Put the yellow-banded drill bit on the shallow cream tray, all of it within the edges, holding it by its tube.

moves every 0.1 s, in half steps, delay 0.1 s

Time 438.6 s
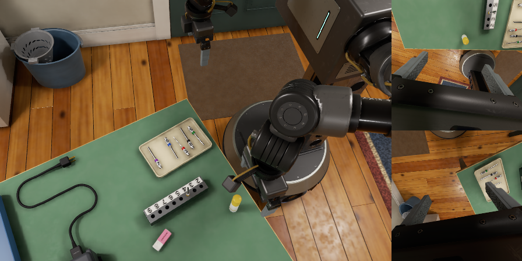C561 R505694422500600500529500404110e525591477 L537688314500600500470500596110e598606310

hold
R499502491499502498500
R498504475499504498500
R496508459496510493500
R495512446492520488500
R493514440490526485500 L500500500
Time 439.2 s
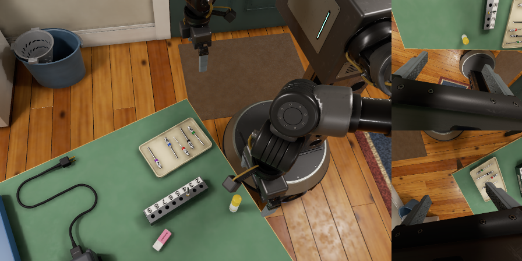C561 R505696416503600498524497403110e524593474 L537688314500600500470500596110e598606310

R491516436489530483500
R491516434488530482500
R493516432488532482500
R494518434488532482500
R494518434488530482500
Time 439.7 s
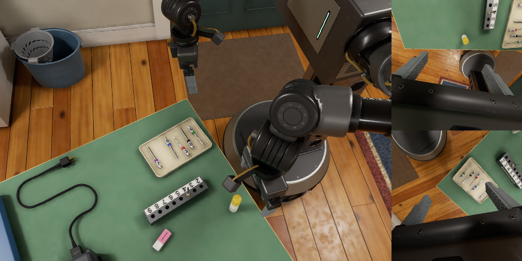C561 R502700399517598485495486401110e514605469 L537688314500600500470500596110e598606310

R492520435488530482500
R493518437488530482500
R495520438486532483500
R495520438486532483500
R494522441488532482500
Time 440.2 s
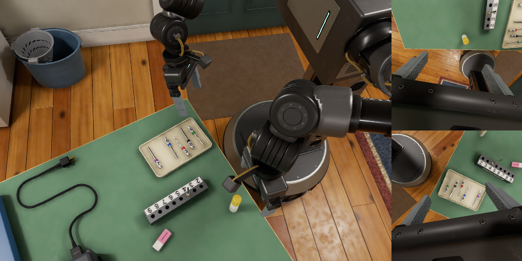C561 R501705382526591469465479409110e506620465 L537688314500600500470500596110e598606310

R494522441488532482500
R493522444488532482500
R495524446486530483500
R496524447487530485500
R497524449489530483460
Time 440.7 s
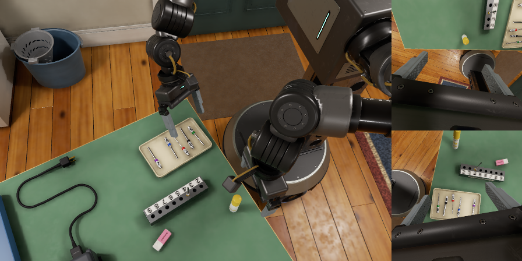C561 R499711367529582451438478425110e501635462 L537688314500600500470500596110e598606310

R497524449488532482460
R496526452488532482460
R497526456488532482460
R498528458486530483460
R499528460486530483460
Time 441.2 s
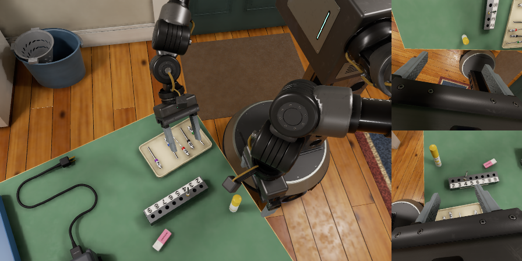C561 R498718354526572435416484448067e499650460 L537688314500600500470500596110e598606310

R499528462489532483468
R499528467489532483500
R500530468488530482500
R499528474489528483500
R500524478491526487500
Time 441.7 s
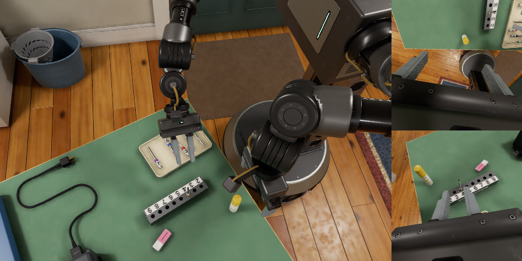C561 R498726345517561422403494475028e499665459 L537688314500600500470500596110e598606310

R502520484492520491500
R503520486494512495500
R502514492498506497500
R501506497499502498500
R500500500
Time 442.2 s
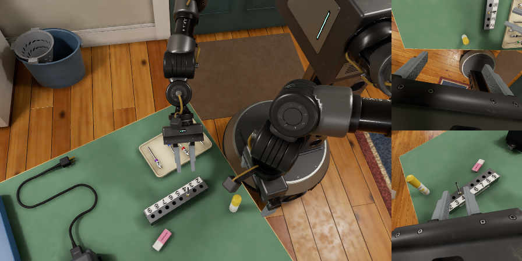C561 R498731341510556418401500488028e500674458 L537688314500600500470500596110e598606310

hold
hold
R502506496
R502514489
R504526478
R505536468
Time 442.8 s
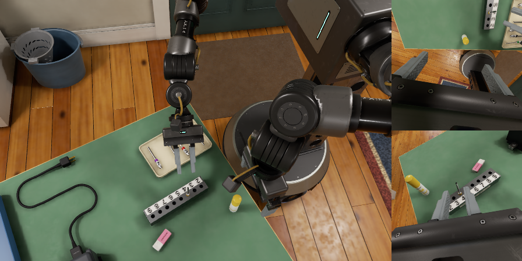C561 R498732340510556418401500488028e501675457 L537688314500600500470500596110e598606310

R505540465
R506536469
R504524478
R503516486
R500508493
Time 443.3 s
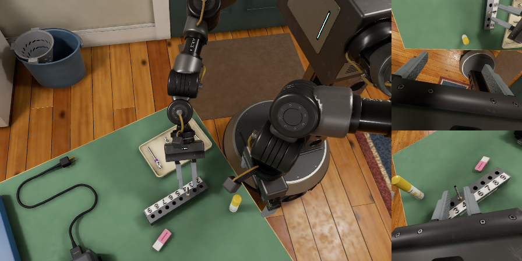C561 R500741332511556418401500487028e510682447 L537688314500600500470500596110e598606310

hold
hold
R498500501500500500472
hold
hold
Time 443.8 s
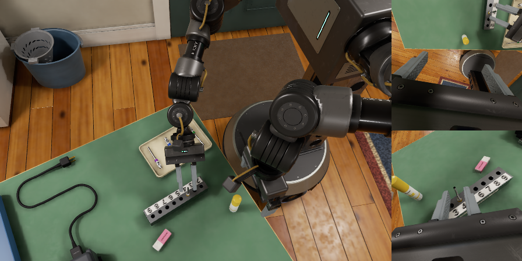C561 R499742331511556418401500487028e512683446 L537688314500600500470500596110e598606310

hold
hold
hold
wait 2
R500492500
R500486500
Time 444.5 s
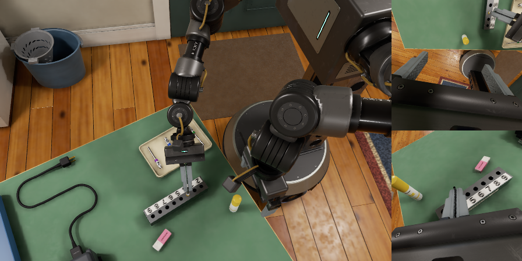C561 R499742331511556418401500487002e512683446 L537688314500600500470500596110e598606310

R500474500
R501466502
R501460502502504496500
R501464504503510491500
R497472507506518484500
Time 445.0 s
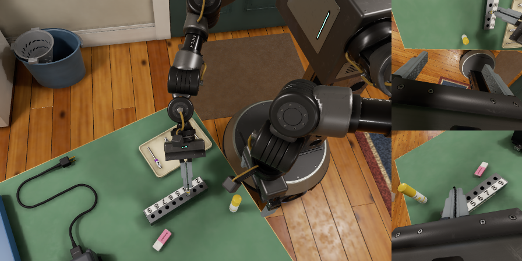C561 R500734331510557418401502490002e509678447 L537688314500600500470500596110e598606310

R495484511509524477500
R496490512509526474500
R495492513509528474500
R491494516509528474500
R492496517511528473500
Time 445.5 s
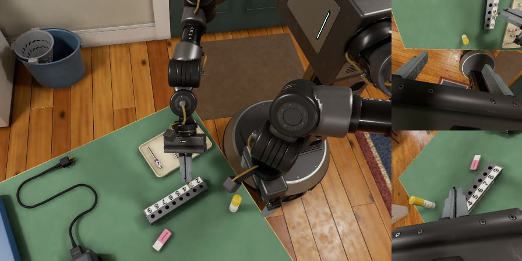C561 R498731334504561421403523513002e507675450 L537688314500600500470500596110e598606310

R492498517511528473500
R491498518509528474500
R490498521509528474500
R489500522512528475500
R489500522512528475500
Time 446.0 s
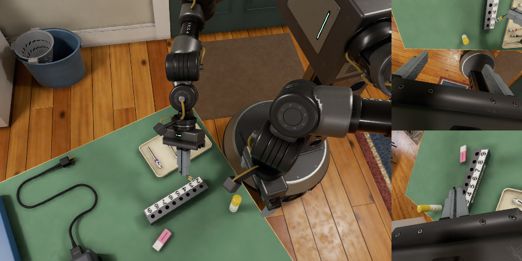C561 R496730339500568426418542539002e505675452 L537688314500600500470500596110e598606310

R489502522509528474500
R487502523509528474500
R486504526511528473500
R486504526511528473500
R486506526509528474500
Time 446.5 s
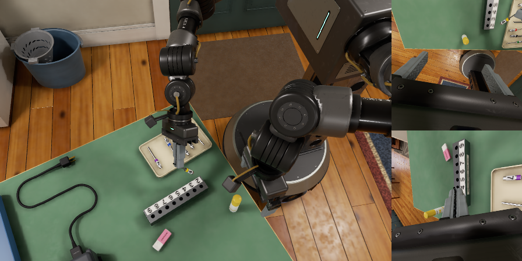C561 R492731346498575433443554562002e504675452 L537688314500600500470500596110e598606310

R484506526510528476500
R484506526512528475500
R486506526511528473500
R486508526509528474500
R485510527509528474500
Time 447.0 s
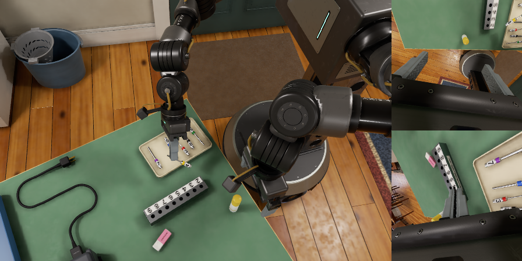C561 R488733352500581441475557578002e504674453 L537688314500600500470500596110e598606310

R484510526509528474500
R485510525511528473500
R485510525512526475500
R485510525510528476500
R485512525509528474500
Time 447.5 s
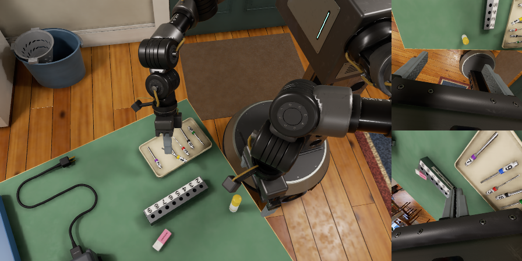C561 R484735359506585448509552585002e505674451 L537688314500600500470500596110e598606310

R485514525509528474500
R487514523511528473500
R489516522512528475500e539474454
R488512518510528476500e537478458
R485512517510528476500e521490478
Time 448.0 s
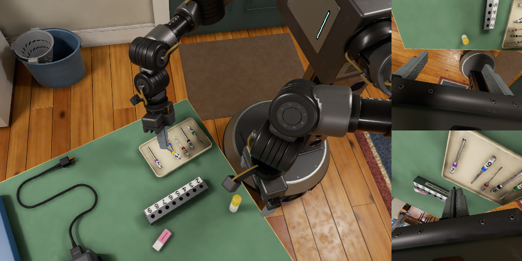C561 R481739365513587453542538582002e511670444 L537688314500600500470500596110e598606310

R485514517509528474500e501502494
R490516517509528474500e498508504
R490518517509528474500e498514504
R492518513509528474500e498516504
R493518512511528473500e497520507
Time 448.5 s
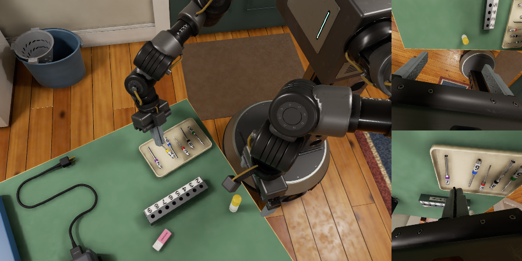C561 R478743369522587456568519571002e513670442 L537688314500600500470500596110e598606310

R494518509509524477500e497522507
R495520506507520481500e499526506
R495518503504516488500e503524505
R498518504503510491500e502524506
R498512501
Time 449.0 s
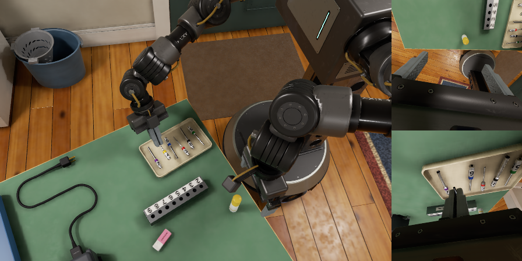C561 R476748371529586457582501557003e513676443 L537688314500600500470500596110e598606310

hold
hold
hold
R501504502
R501510502500502500500e495500506
R500520500501502502500e497510507
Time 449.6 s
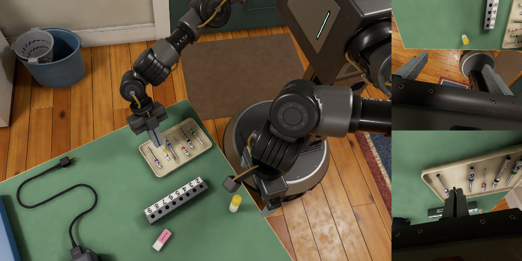C561 R476750371529586457582500557003e513678443 L537688314500600500470500596110e598606310

R498524501e504520502
R501526502e506524501
R500520500e502520503
R500514500e501512504
R500508500e498506504
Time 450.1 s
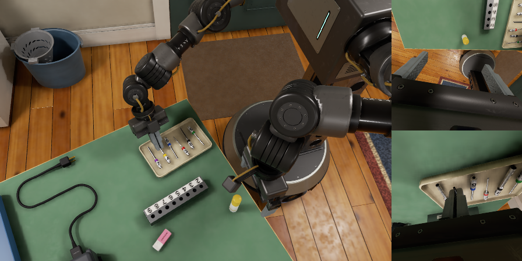C561 R476755371529586458583500556003e513682444 L537688314500600500470500596110e598606310

Re498502501
R500502500
hold
hold
R501500502503500501512
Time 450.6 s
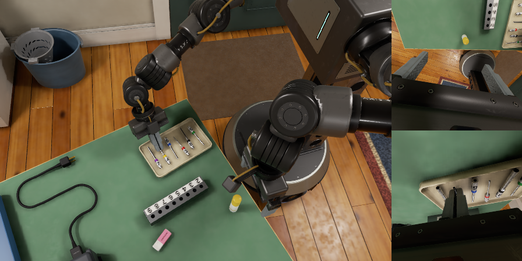C561 R476756371528586457583500556003e513683444 L537688314500600500470500596110e598606310

hold
R500502500500500500500
R500502500
R498498501
R498492501
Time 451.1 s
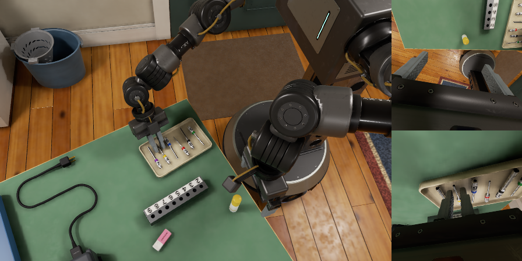C561 R476757371528586458583500556015e514684444 L537688314500600500470500596110e598606310

R500482500
R499456503e472438512
R498428504500500500540e461412521
R496402508500500500540
R495394511500500500540
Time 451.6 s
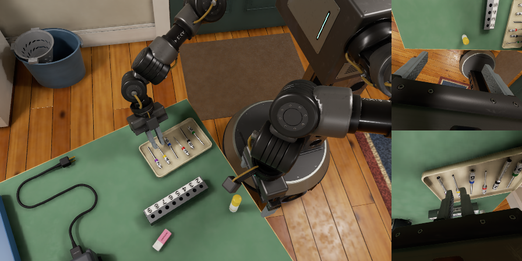C561 R476748371528586458583500556020e509673447 L537688314500600500470500596110e598606310

R493398512500500500535
R495416511
R496440508
R496460505
R498480504
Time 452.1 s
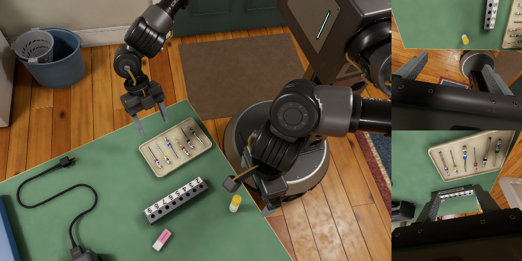C561 R474725374528586458583501556069e503653453 L537688314500600500470500596110e598606310

hold
hold
hold
hold
hold
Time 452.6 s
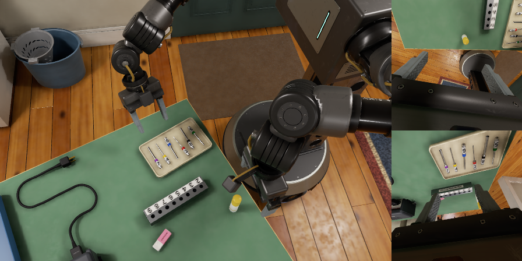C561 R474723374528586458583500556069e503651453 L537688314500600500470500596110e598606310

hold
hold
hold
hold
hold
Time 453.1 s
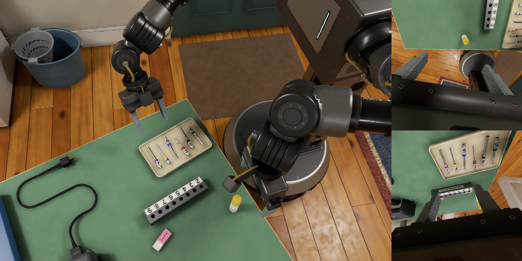C561 R474723374528586458583500556069e503651453 L537688314500600500470500596110e598606310

done
